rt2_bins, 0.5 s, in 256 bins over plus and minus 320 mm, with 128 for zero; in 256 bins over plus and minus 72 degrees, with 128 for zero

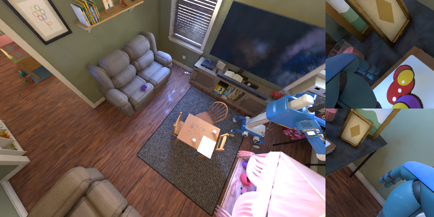R 585 -176 823, 0 0 -100, 100 0 0, 96, tips 15 -12 123, 21 106 124, 4 106 125. L 727 122 669, -3 0 -100, -99 -11 2, 96, tips 15 13 123, 21 -106 124, 4 -106 125. Base. Camera -1323 -1392 2292, -19 42 -89, 89 46 3

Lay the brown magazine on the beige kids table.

0 128 128 128 128 128 128 0 128 128 128 128 128 128 128 128 128 117 127 131 127 134 128 0 128 128 128 128 128 128 128 128 128 128 128 128
